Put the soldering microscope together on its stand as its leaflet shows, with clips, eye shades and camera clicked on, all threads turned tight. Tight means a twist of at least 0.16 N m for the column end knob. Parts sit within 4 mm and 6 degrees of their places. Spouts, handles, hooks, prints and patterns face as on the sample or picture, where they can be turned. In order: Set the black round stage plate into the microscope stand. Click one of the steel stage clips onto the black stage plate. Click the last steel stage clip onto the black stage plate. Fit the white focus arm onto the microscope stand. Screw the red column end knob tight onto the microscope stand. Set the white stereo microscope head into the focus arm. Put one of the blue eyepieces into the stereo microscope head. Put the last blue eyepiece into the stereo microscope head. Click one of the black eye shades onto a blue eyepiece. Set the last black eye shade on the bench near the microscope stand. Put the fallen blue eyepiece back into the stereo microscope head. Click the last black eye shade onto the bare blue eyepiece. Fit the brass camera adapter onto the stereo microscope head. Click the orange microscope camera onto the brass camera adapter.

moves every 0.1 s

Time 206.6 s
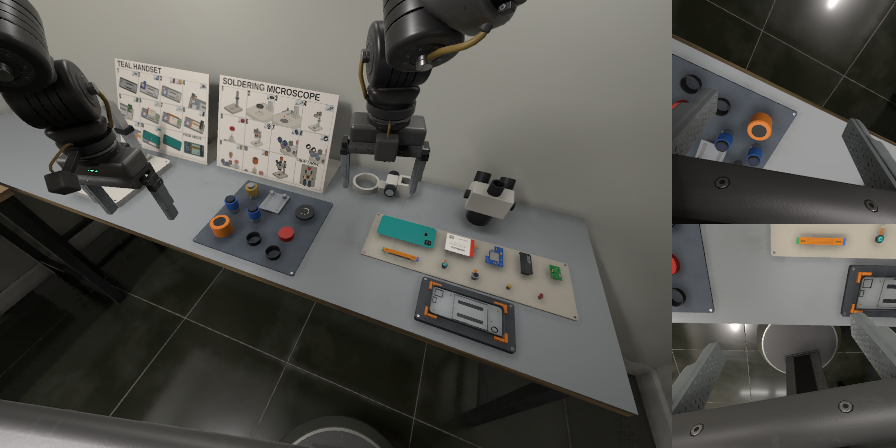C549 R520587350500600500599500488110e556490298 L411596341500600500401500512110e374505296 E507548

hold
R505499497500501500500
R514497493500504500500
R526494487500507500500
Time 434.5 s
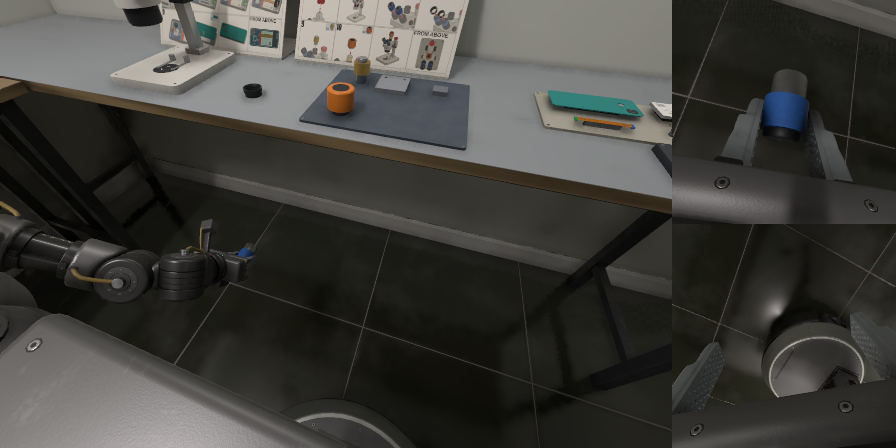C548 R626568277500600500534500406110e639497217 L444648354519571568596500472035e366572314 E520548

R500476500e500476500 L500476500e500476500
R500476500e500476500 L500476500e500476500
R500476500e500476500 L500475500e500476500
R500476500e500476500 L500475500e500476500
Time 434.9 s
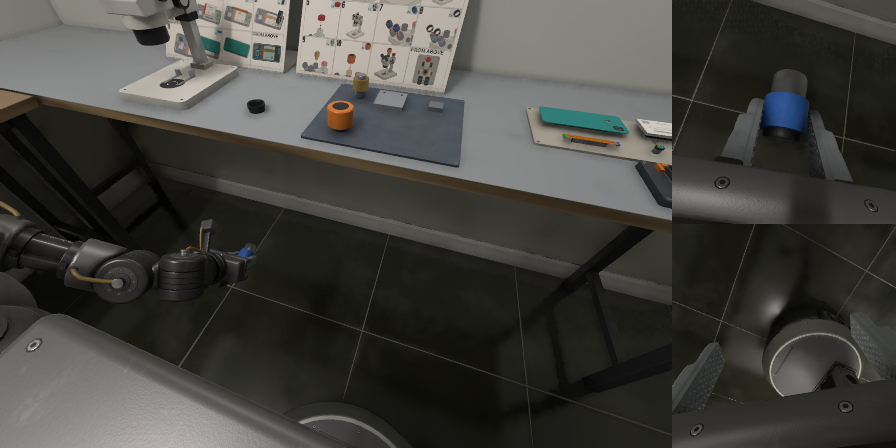C548 R626567277500600500534500406110e639496217 L444648354520571568596500472035e366570314 E520548

R500477499e500477500 L500477500e500477500
R500476500e500477500 L500476500e500477500
R500477500e500477500 L500477500e500478500
R500477500e500477500 L500477500e500477500
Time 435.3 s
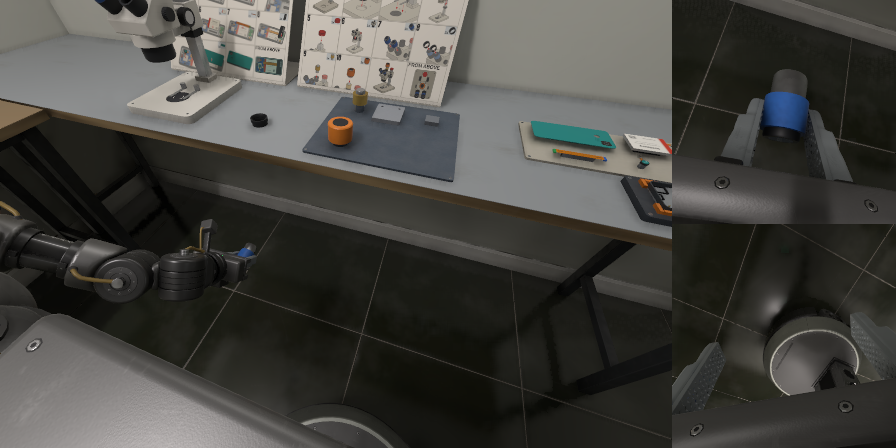C548 R626567277500600500534500406110e639497217 L444648354519571568596500472035e366572314 E520548

R501477500e500477500 L500477500e500477500
R500477500e500477500 L500477500e500477500
R500477500e500477500 L500477500e500477500
R500478499e501478500 L500478500e500478500
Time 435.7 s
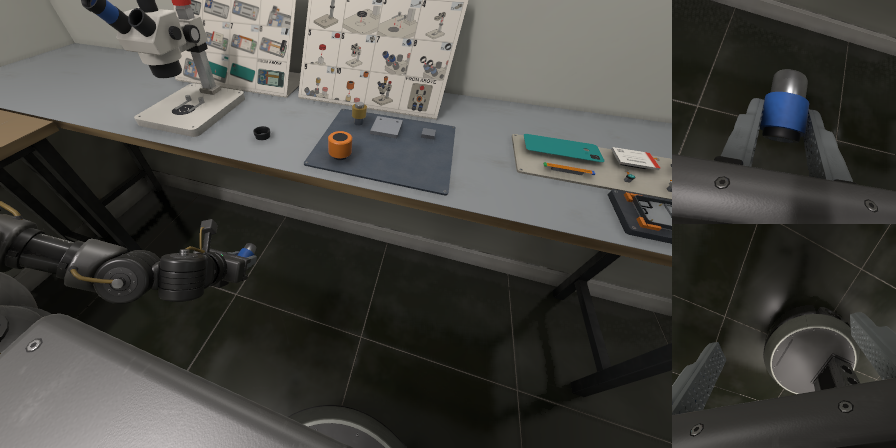C548 R626568277500600500534500406110e639497217 L444648354519571568596500472035e366572314 E520548

R500480500e501478500 L500479500e501479500
R500483500e502479500 L500482500e502481501
R500487500e502484500 L500486500e502485501
R500490500e501489500 L500490501e501490500
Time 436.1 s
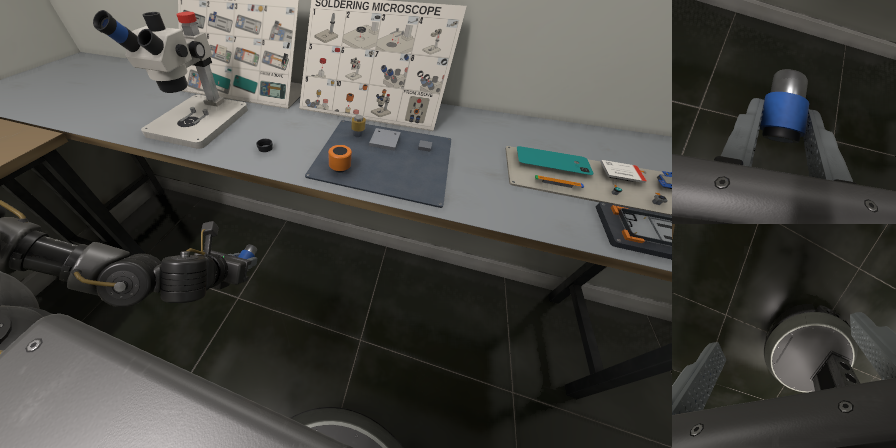C548 R626569277500600500534500406110e640498217 L444650354519571568596500472035e366573314 E520548

R500494500e500494500 L500494500e500494499
hold
hold
hold
L500498500
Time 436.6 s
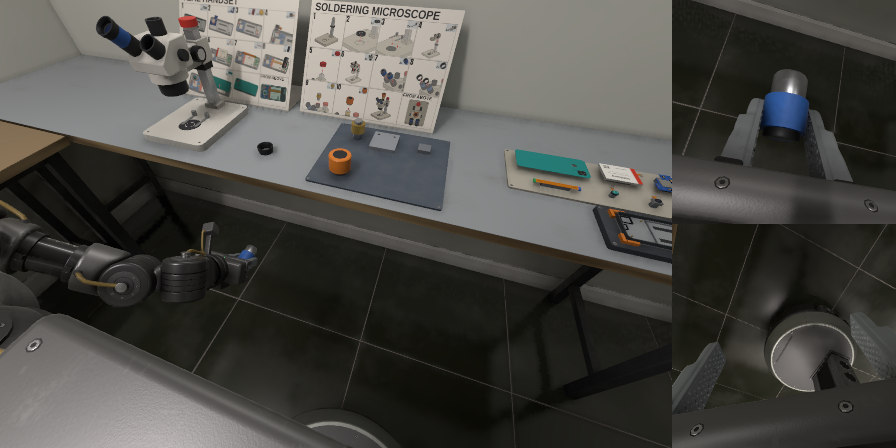C548 R626570277500600500534500406110e640498217 L444650354520571568596500472035e366573314 E520548

R500497500 L500496500
R500493500e500494500 L500493500e500494500
R500489500e500490500 L500489500e500490500
R500486500e501486500 L500486500e500486500
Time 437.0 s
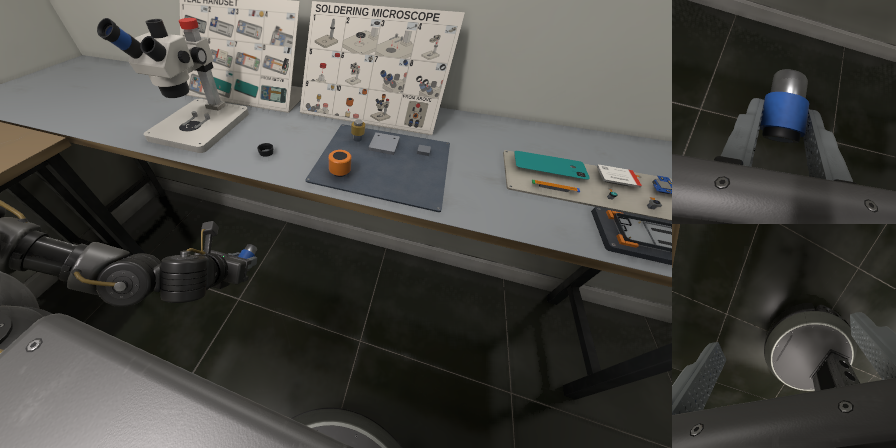C548 R626569277500600500534500406110e640497217 L444649354519571568596500472035e366572314 E520548

R500484499e501483500 L500483500e500483500
R500479499e500479500 L500479500e500479500
R500476499e499476500 L500476500e500476500
R500472500e499475500 L500472499e499474500
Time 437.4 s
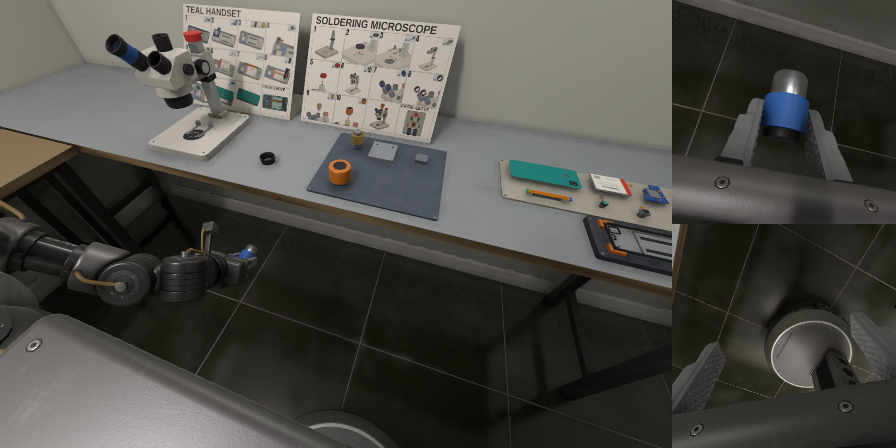C548 R626569277500600500534500406110e640498217 L444649354520571568596500472035e366573314 E520548

R500469500e498473500 L500469500e498471499
R500472500e499474500 L500472500e499473499
R500475500e499475500 L500474500e500474500
R500477500e500476500 L500477499e500476500
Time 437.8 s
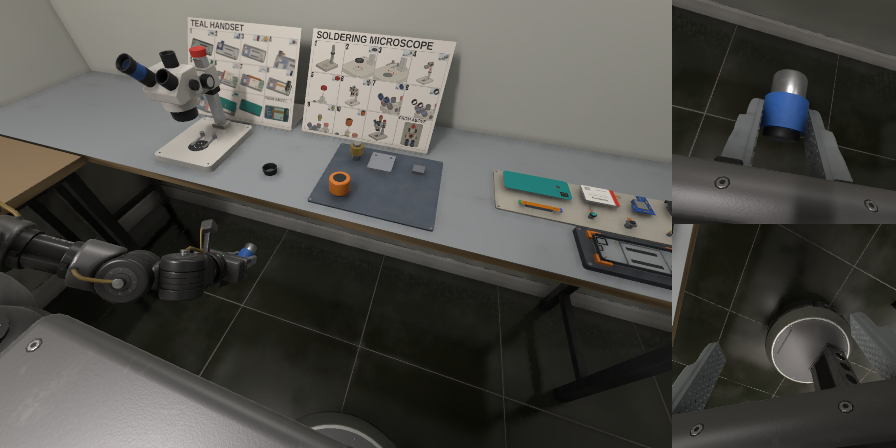C548 R626568277500600500534500406110e639497217 L444648354519571568596500472035e366572314 E520548

R500477500e500476500 L500476500e500476500
R500474500e500475500 L500474500e500475500
R500475500e500475500 L500475500e500475500
R500475500e500476500 L500475500e500476500
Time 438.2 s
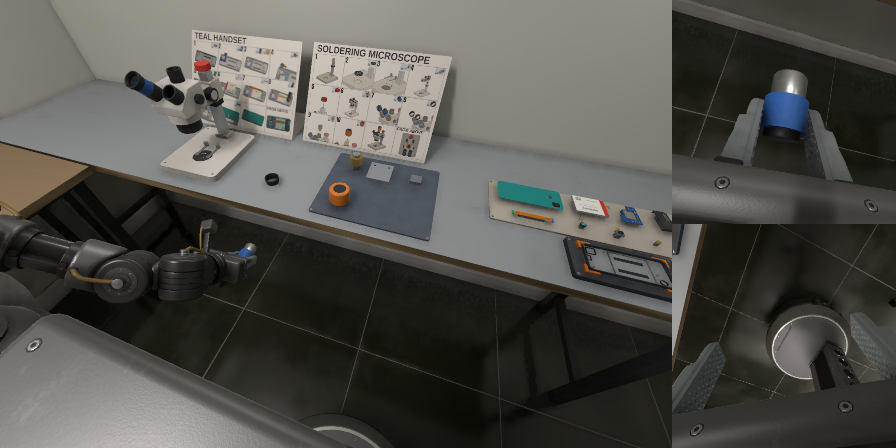C548 R626568277500600500534500406110e639496217 L444648354520571568596500472035e366571314 E520548

R500478499e500477500 L500477500e500477500
R500476500e500476500 L500475501e500476500
R500476500e500476500 L500476500e500476500
R500476500e500476500 L500476500e500477500
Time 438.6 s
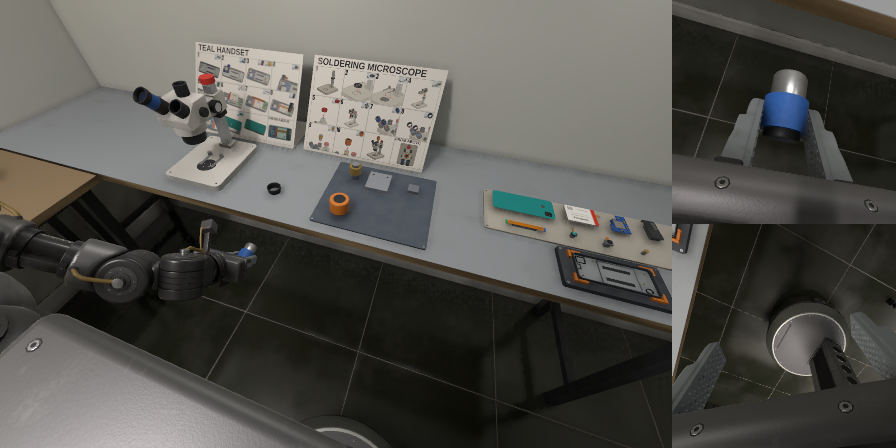C548 R626568277500600500534500406110e639496217 L444648354519571568596500472035e366571313 E520548

R500476499e500477500 L500476500e500476500
R500475500e500476500 L500475500e500476500
R500476500e500476500 L500476500e500476500
R500477500e500476500 L500477500e500477500
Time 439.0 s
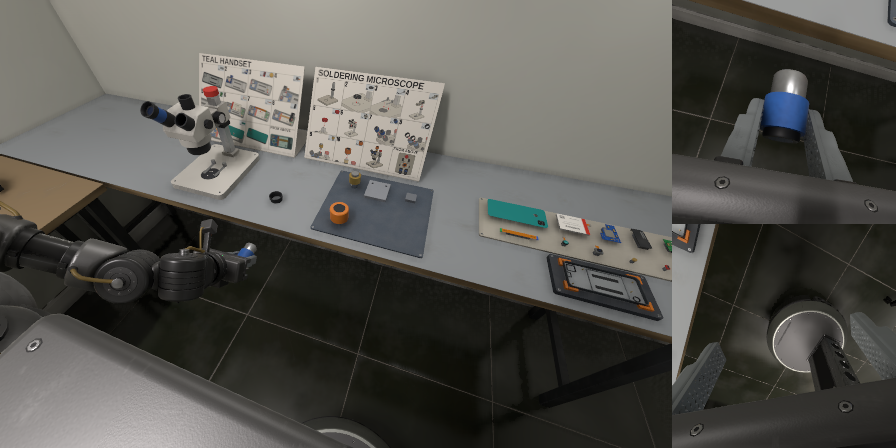C548 R626567277500600500534500406110e639497217 L444648354519571568596500472035e366572314 E520548

R500478499e500477500 L500477500e500477500
R500477500e500477500 L500476500e500477500
R500477500e500477500 L500477500e500477500
R500475500e500476500 L500475500e500476500
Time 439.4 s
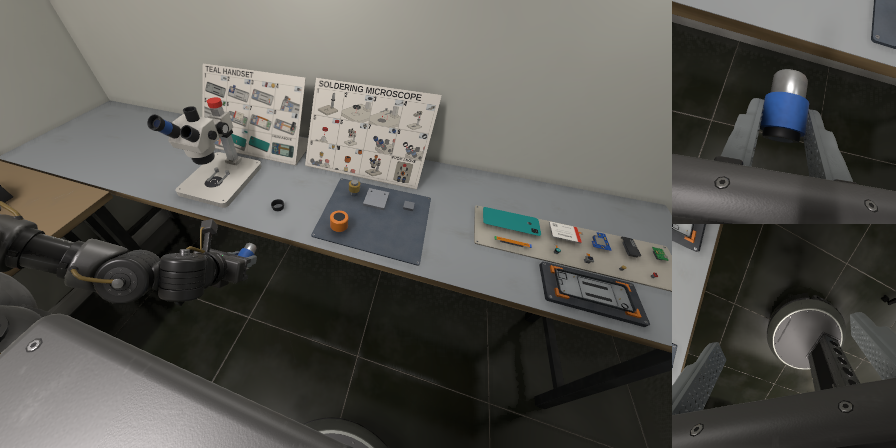C548 R626568277500600500534500406110e639497217 L444648354519571568596500472035e366572314 E520548

R500475500e500476500 L500476500e500476500
R500477500e500477500 L500476500e500477500
R500478500e500478500 L500477500e500478500
R501479500e500478500 L500478500e500478500
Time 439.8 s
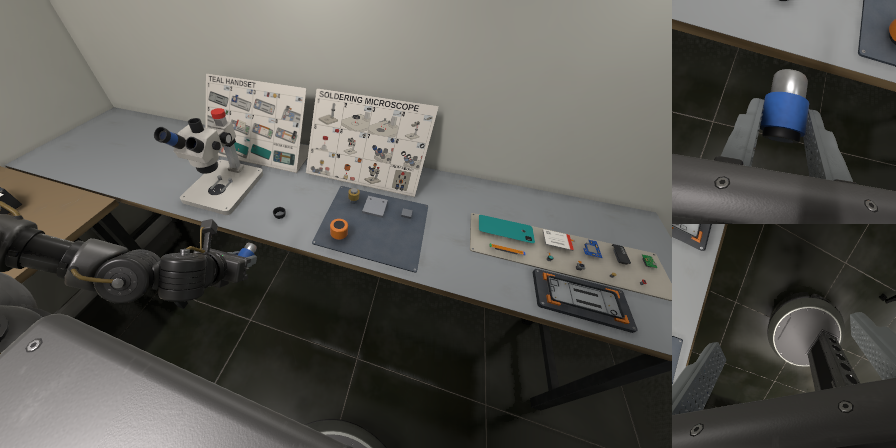C548 R626568277500600500534500406110e639496217 L444648354519571568596500472035e366571314 E520548

R500476500e500477500 L500476500e500477500
R500477499e500477500 L500477500e500477500
R500477499e500477500 L500477500e500477500
R500478499e500477500 L500477500e500477500
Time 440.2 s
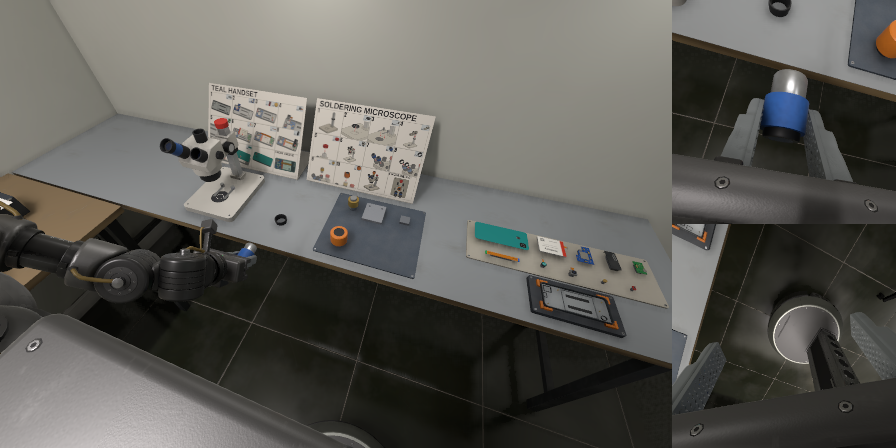C548 R626568277500600500534500406110e639497217 L444648354519571568596500472035e366572314 E520548

R500477500e500477500 L500477500e500477500
R500477500e500477500 L500477500e500478500
R500477500e500477500 L500477500e500477500
R500477500e500477500 L500476500e500477500
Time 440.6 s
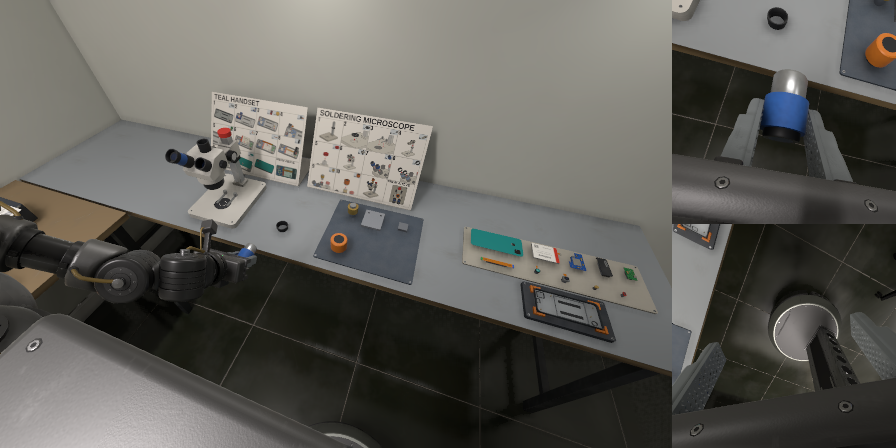C548 R626568277500600500534500406110e639497217 L444648354519571568596500472035e366572314 E520548

R500477500e500477500 L500477500e500477500
R500476500e500477500 L500476499e500477500
R500476500e500477500 L500476500e500477500
R500477500e500477500 L500476500e500477500
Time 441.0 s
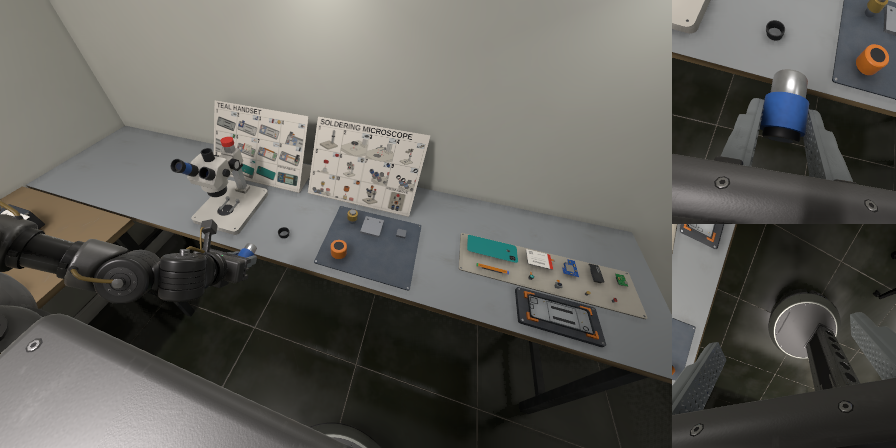C548 R626567277500600500534500406110e639497217 L444648354520571568596500472035e366572314 E520548

R500479500e501478500 L500479500e500479500
R500482500e502479500 L500482500e501481501
R500486500e502483500 L500485500e502485501
R500490499e502488500 L500489500e501489501
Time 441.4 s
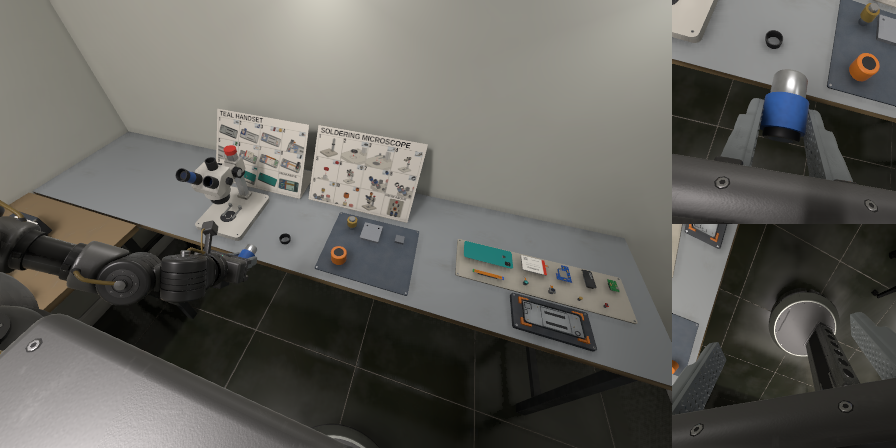C548 R626569277500600500534500406110e640498217 L444649354519571568596500472035e366573314 E520548

R500494500e501493500 L500493500e500494500
Le500497500
R500499500
hold
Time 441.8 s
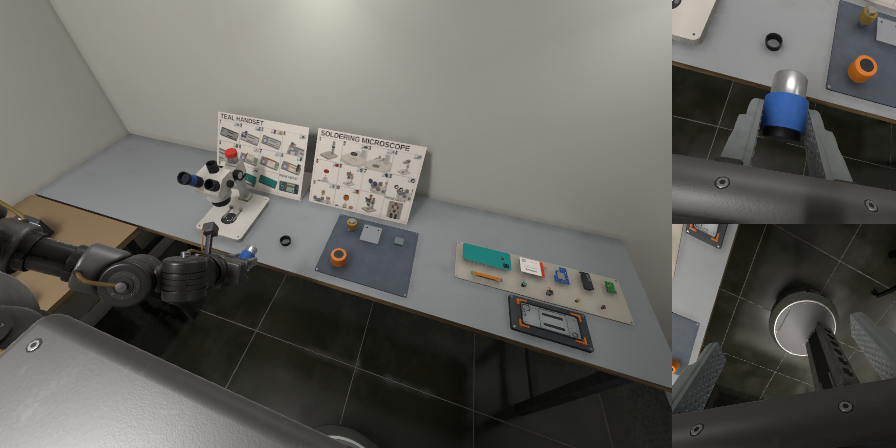C548 R626570277500600500534500406110e640498217 L444650354519571568596500472035e366573314 E520548

hold
B501500501
B508500504
B518500509
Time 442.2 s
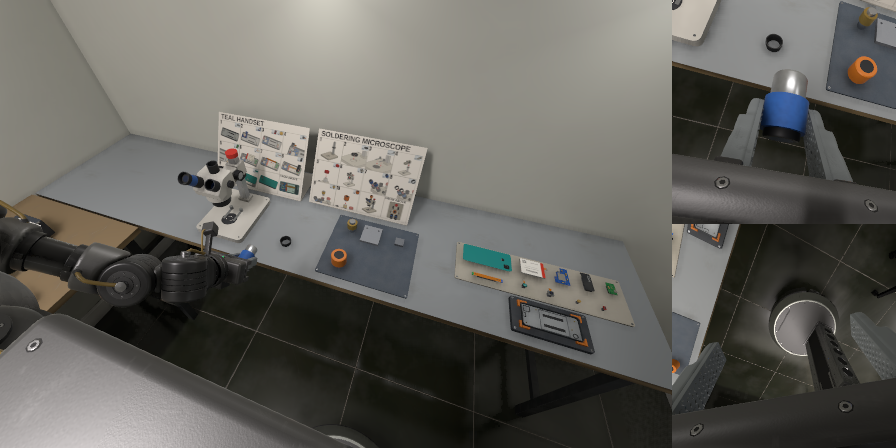C548 R626569277500600500534500406110e640498217 L444649355520570568596500472035e366573315 E520548

B531500516
B542501522
L501502504 B553501528
R501501506 B560502530
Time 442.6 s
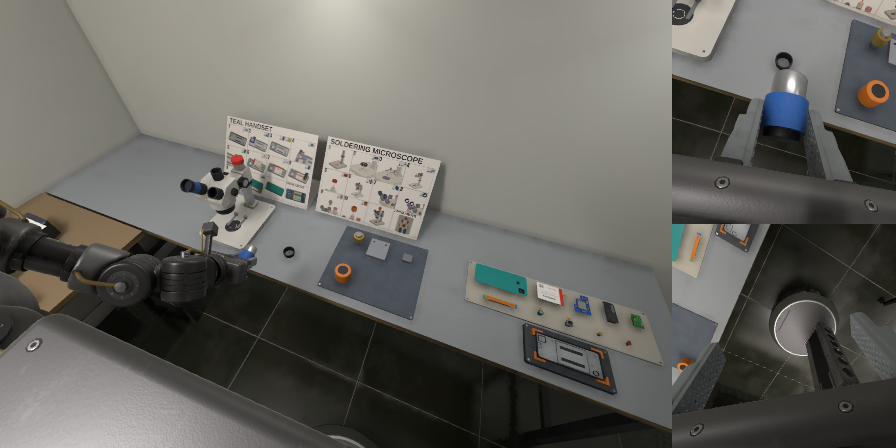C548 R626569277500600500534500406110e640498218 L444649355519571568596500472035e366573315 E520548

B566502532
B568502533
R499499500 B570502533
B569502534
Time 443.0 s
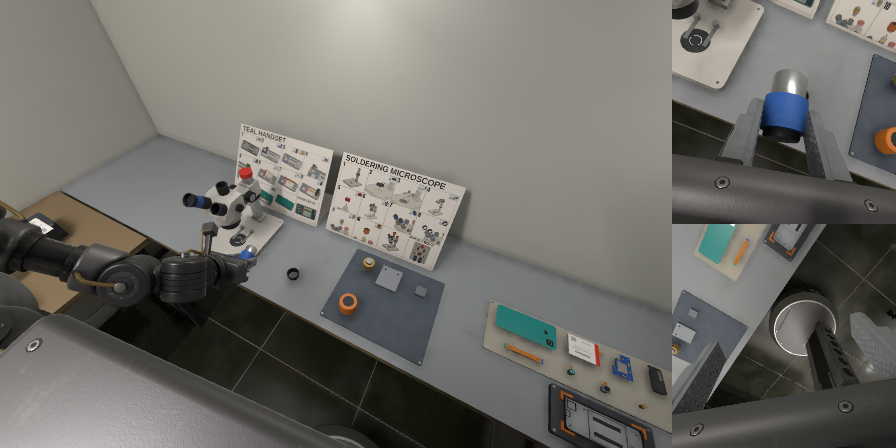C548 R626569277500600500534500406110e638498212 L444650354519571568596500472035e366573312 E520548

B567502533
B560502529
B552502525
B544501520
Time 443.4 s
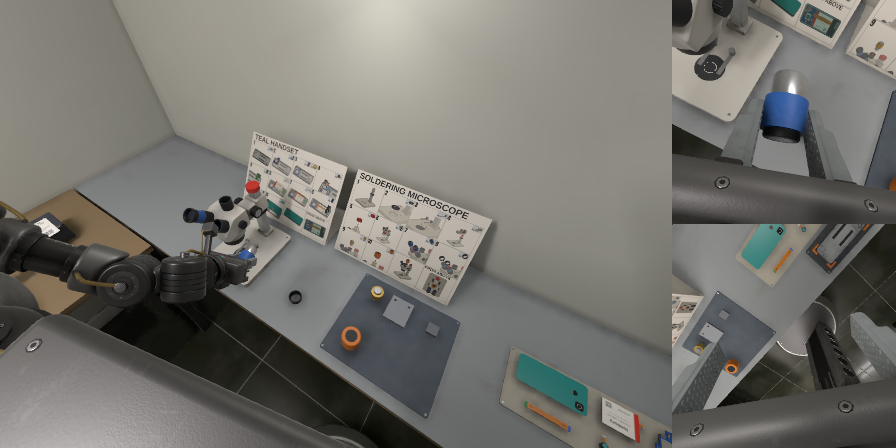C548 R626570277500600499534499406110e638498212 L444650354519571568596500472035e366573311 E520548

B534501515
R499498494 L500498497 B522501509
hold
hold
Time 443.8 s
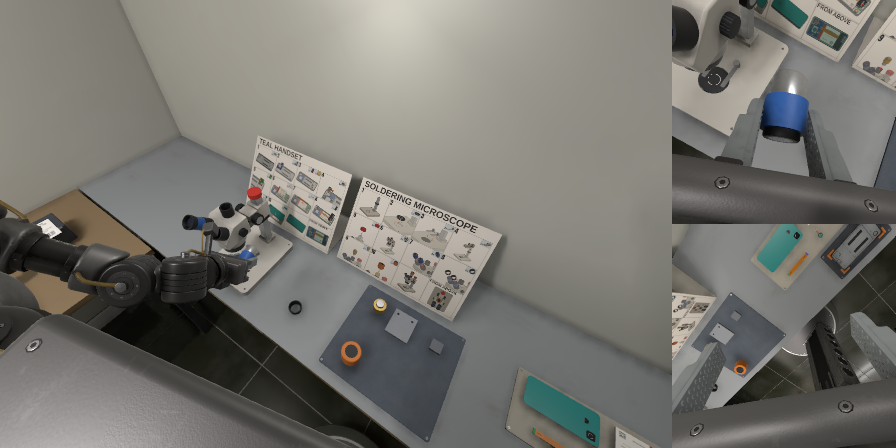C548 R626569277500600499534499406110e639498216 L444650354519571568596500472035e366573312 E520548

hold
R499499496
hold
hold
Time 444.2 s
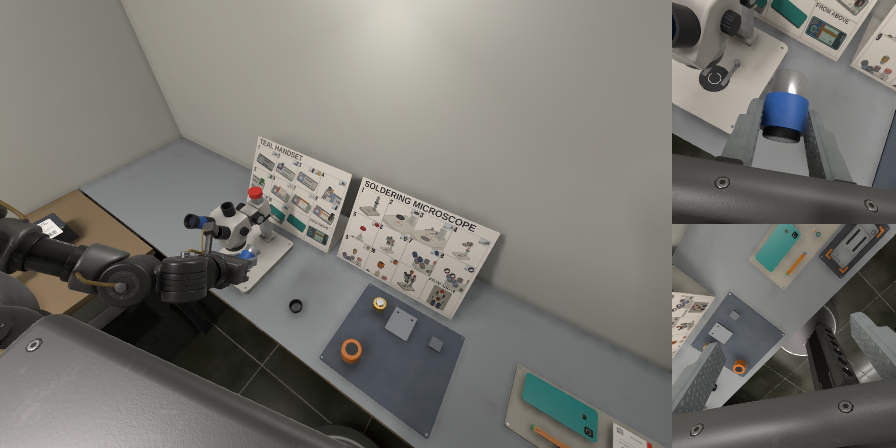C548 R626569277500600500534500406110e640498217 L444650354520571568596500472035e366573314 E520548

hold
hold
hold
hold
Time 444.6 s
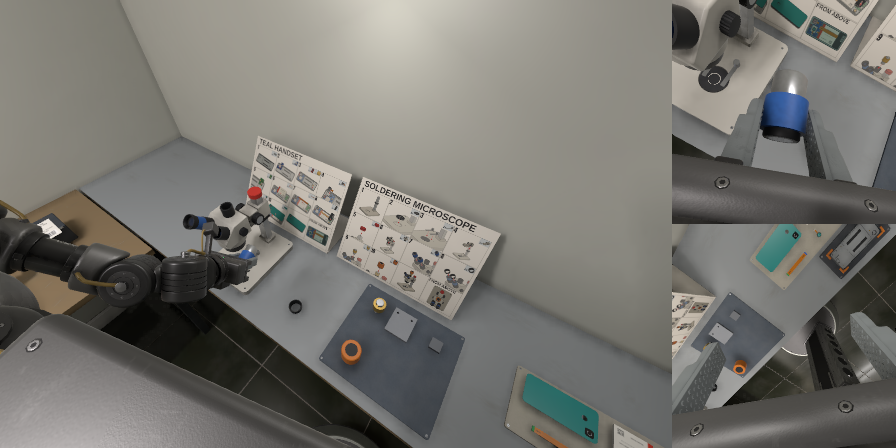C548 R626569277500600500534500406110e640498217 L444650354519571568596500472035e366573314 E520548

hold
L500500501
L499499502499501501500 B500500500
L494497503497502504500
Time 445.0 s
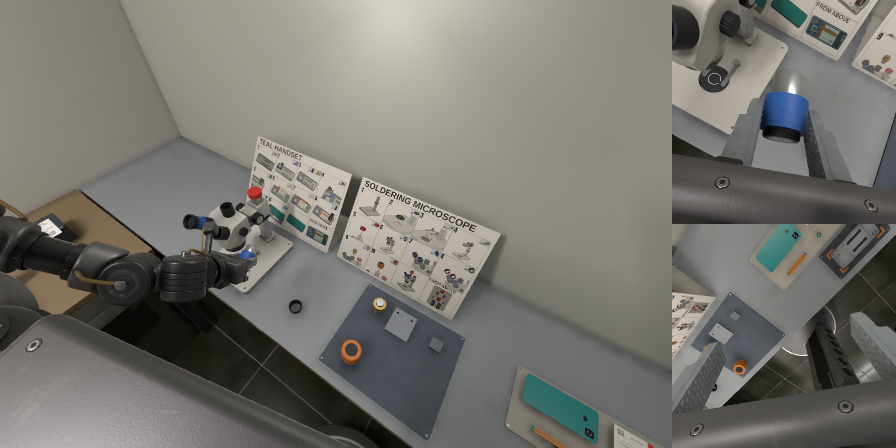C548 R626569277500600500534500406110e640498216 L444649354519571567596501471035e366573314 E520548

L490494503494503507500
L484492503492504509500e505465514
L480490504491504511500e507469516
L476489505489504512500e508471515
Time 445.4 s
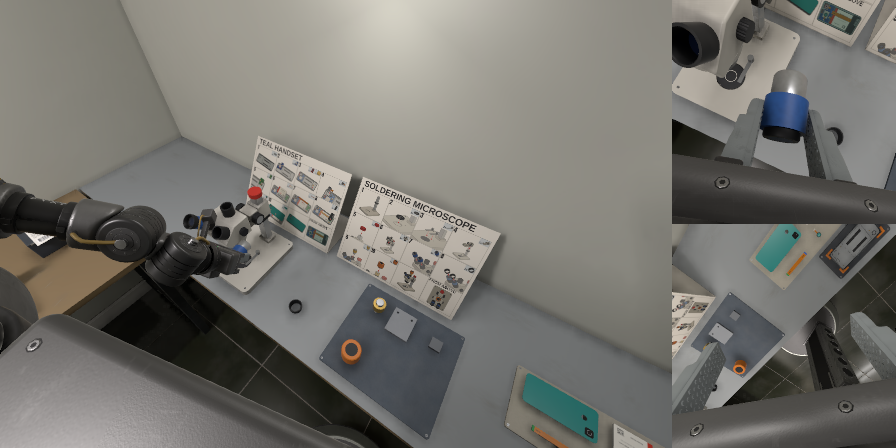C548 R626569277500600500534500406110e640498217 L439647356516578561594507466035e367562317 E520548

L473487505487505514500
L470484504486506515500
L469483503485507516500
L470482503485507515500
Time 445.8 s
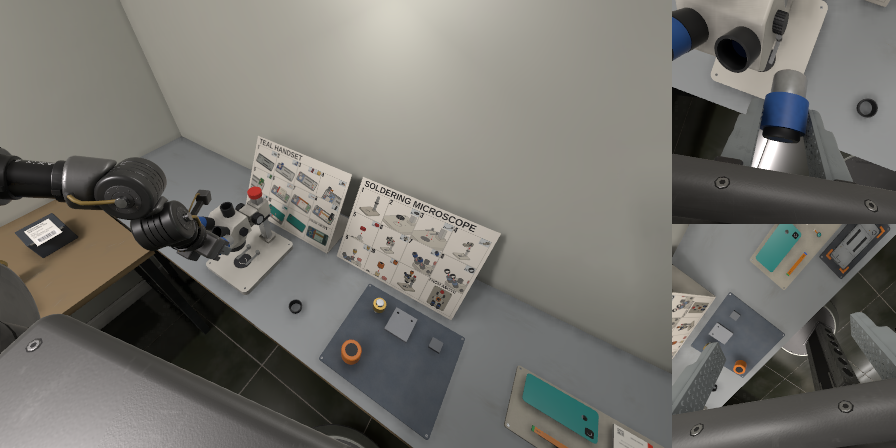C548 R626569277500600500534500406110e640498217 L429641357505589546589517457035e369553320 E520548

L472482504484508514500
L472483506484508513500
L473485507484509512500e508483507
L476488509485508510500e510483509
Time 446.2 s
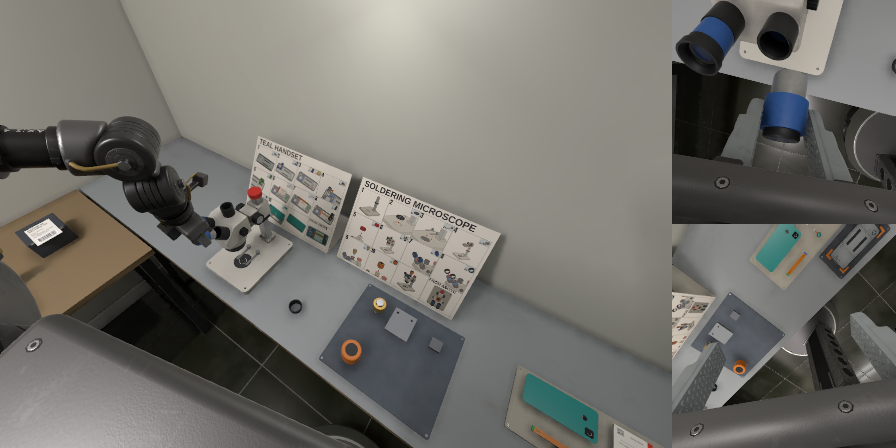C548 R626569277500600500534500406110e640498217 L417635360492597524579521443035e370548321 E520548

L481493510487507508500
L487500512488506507500
L494507514489506507500
L500512514490506506500
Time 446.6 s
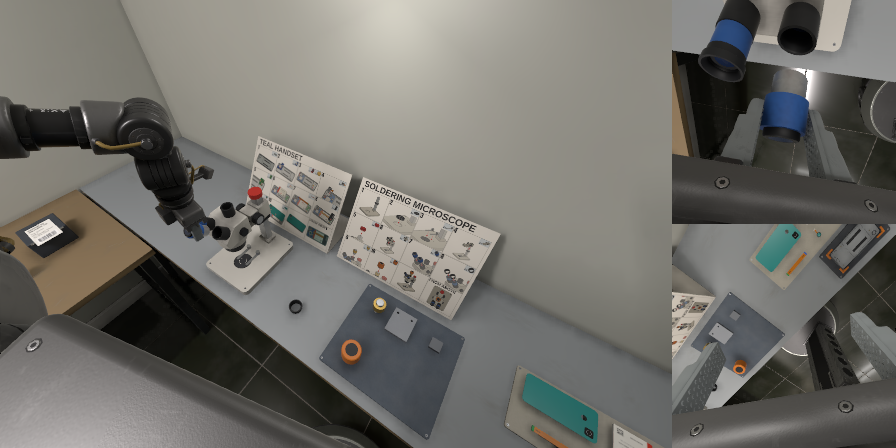C548 R626569277500600500534500406110e640498217 L412635364485598511573519434035e376544327 E520548

L503514512493504504500
L503510508496502502500
L502505503
hold
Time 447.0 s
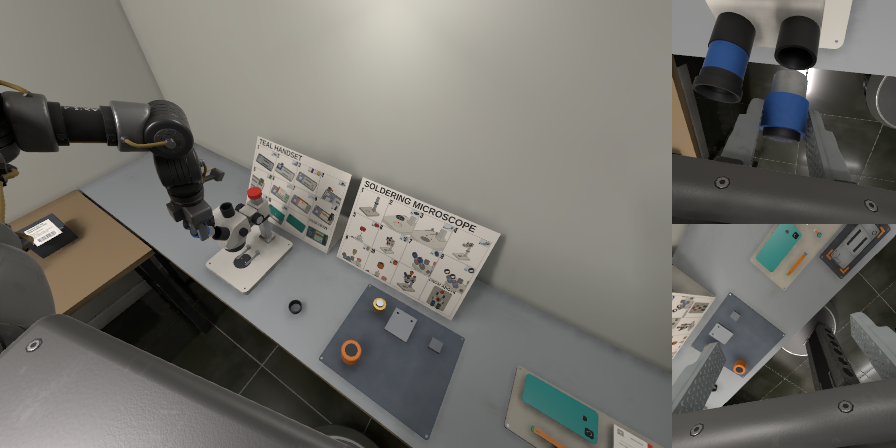C548 R626570277500600500534500406110e640498216 L413639367481598505570517430035e382544332 E520548

hold
hold
L502504503
L504509507
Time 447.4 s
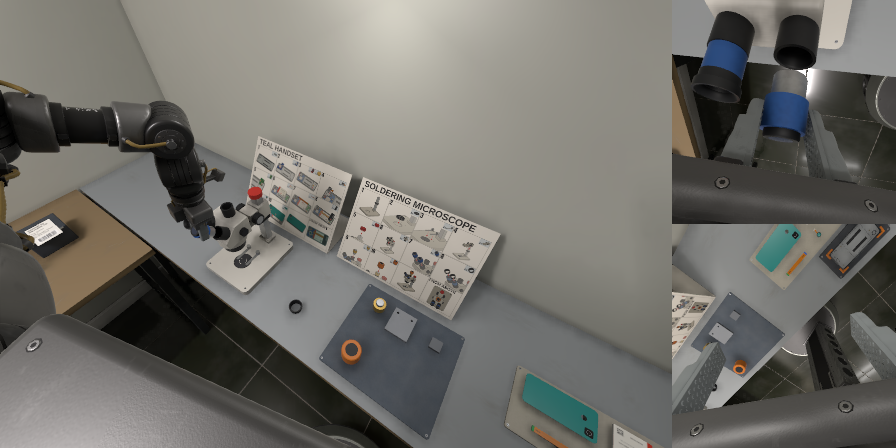C548 R626569277500600500534500406110e640498217 L414640367482598505570517430035e382544333 E520548

L505511508
L505509507
L504507505
L503506504501500500500
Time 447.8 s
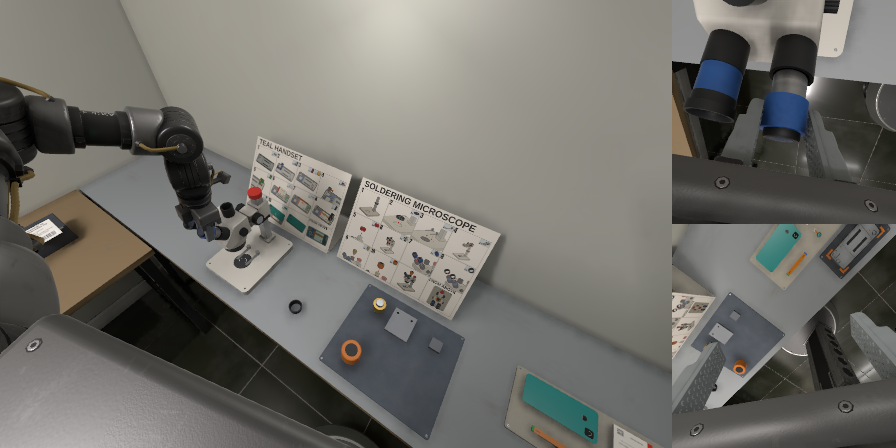C548 R626570277500600500534500406110e640498217 L415643370481598505570517430035e385546335 E520548

L502503503
hold
hold
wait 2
L502504503
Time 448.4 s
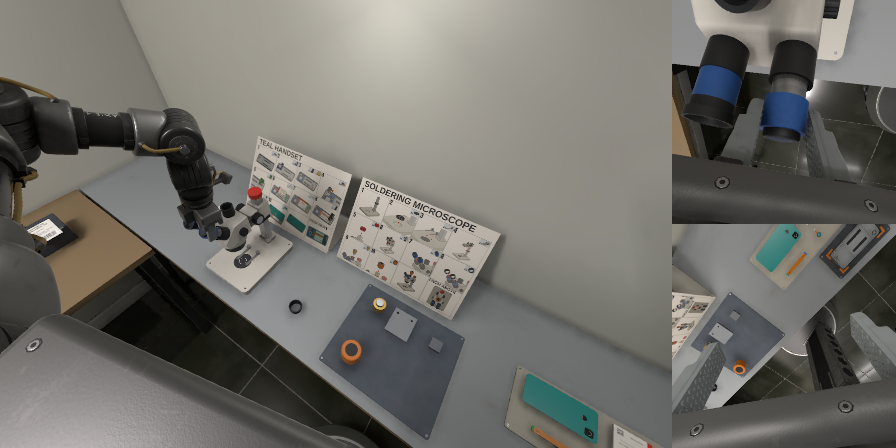C548 R626570277500600500534500406110e640498217 L416644371482598506570517430035e386547336 E520548

L504508506
L505509507
L504507506
hold
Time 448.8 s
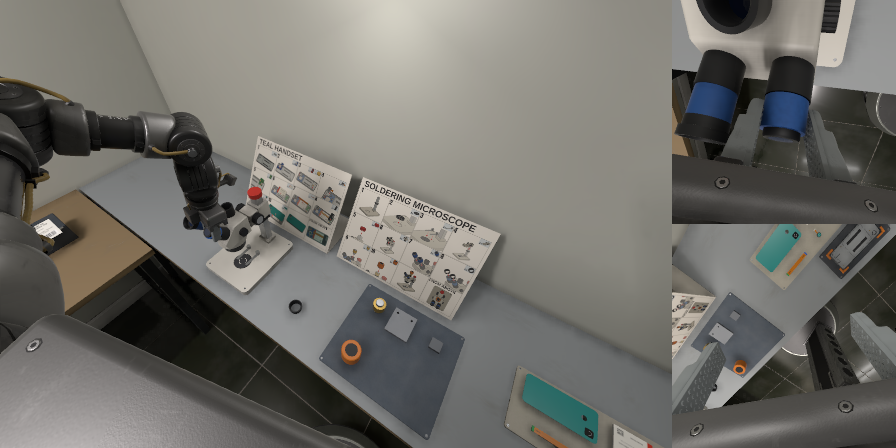C548 R626570277500600500534500406110e640498217 L417647372481598505570517430035e388548338 E520548

hold
hold
hold
hold
L500501501500500500511
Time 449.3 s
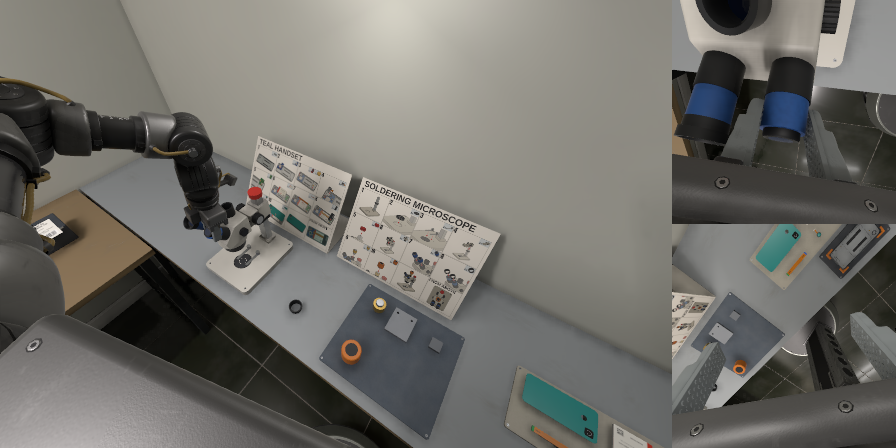C548 R626570277500600500534500406110e640498217 L417647373481598505570517430035e389548338 E520548

hold
hold
hold
L500500500
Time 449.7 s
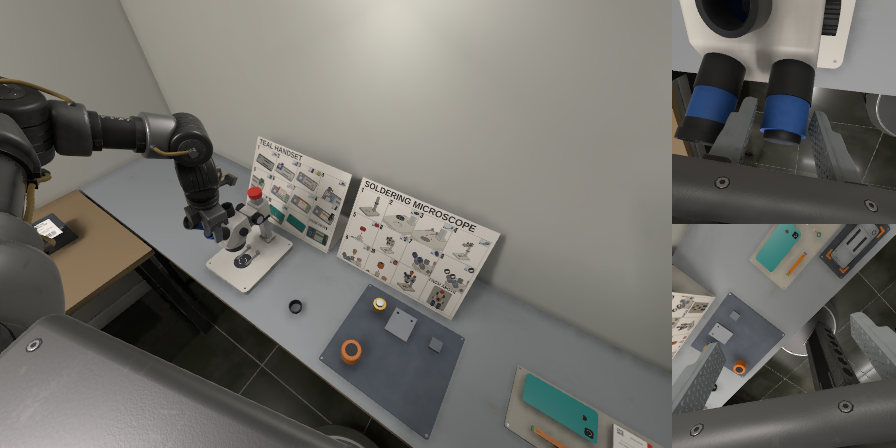C548 R626570277500600500534500406110e640498217 L417647373482598506570517430046e389548338 E520548

hold
hold
hold
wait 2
L496492494
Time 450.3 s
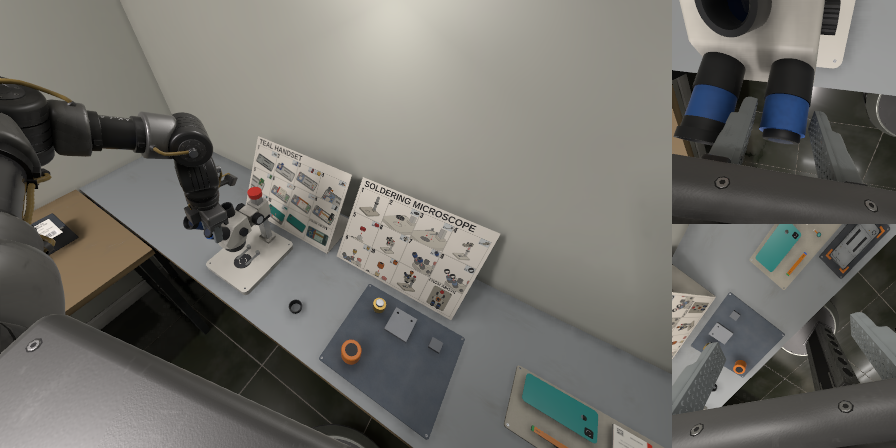C548 R626570277500600500534500406110e640498217 L417647373482598506570517430046e389548338 E520548

L492484488
L490474480e480486484
L492471474500499499512e479486482
L505474470499498498500e486488487
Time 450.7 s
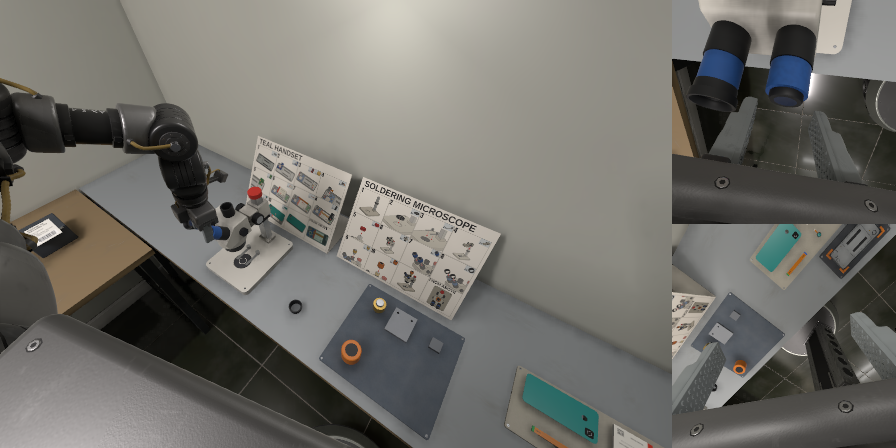C548 R626569277500600500534500406110e640498217 L414639367482598506570517430046e383544333 E520548

L520484469499497497500e497492496
L537500473499497497500
L548514478499497497500
L552525483498498497500
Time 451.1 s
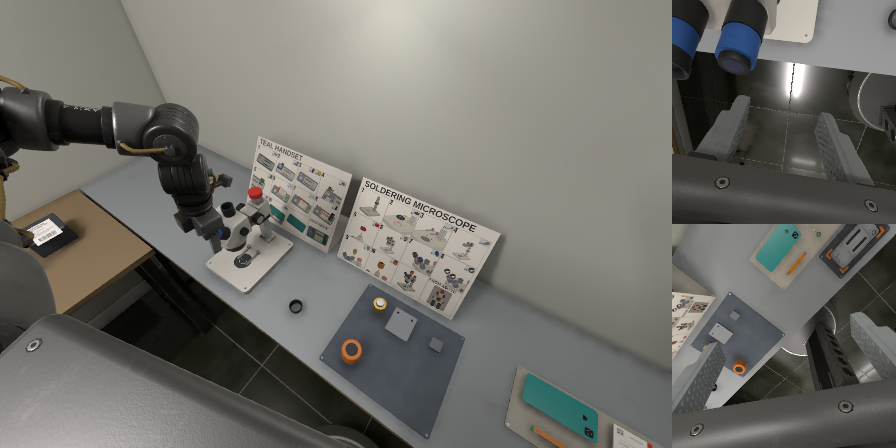C548 R626569277500600500534500406110e640498217 L426637356486599505573514433058e385543335 E520548

L551531487499498497500
L548535489499497496500
L545538490499497496500e538522522
L542542492499497496500e539526520
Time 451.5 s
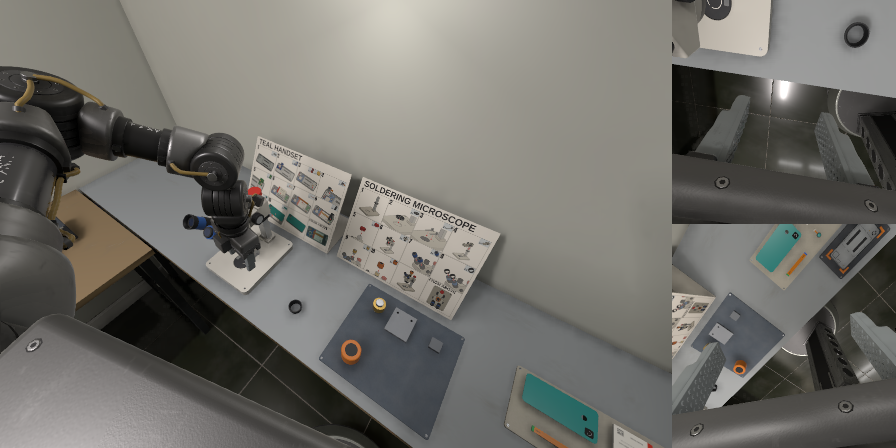C548 R626569277500600500534500406110e640498217 L444650352489599503576510435058e400550344 E520548

L541545494499497496500
L538547495499497496500
L535548496500497496500
L530551496500498496500
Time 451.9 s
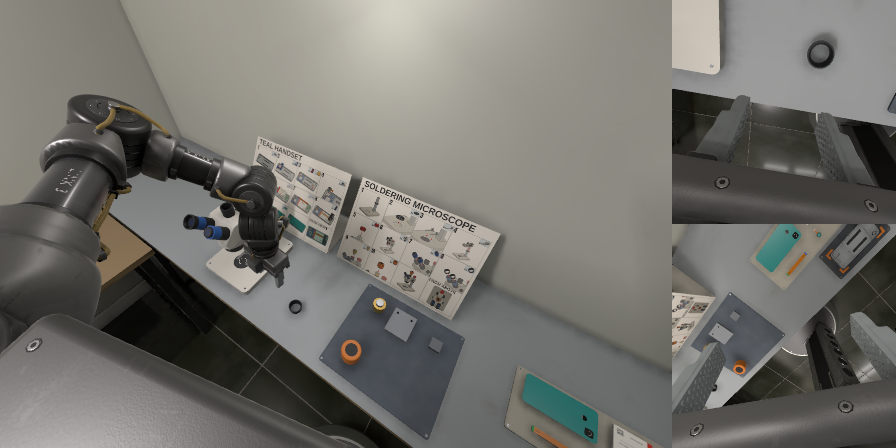C548 R626570277500600500534500406110e640498217 L458668350493600501579506438058e414562349 E520548

L526552497500498496500
L521553498499498496500e522537499
L515550499500497497500
L510544500500498498500
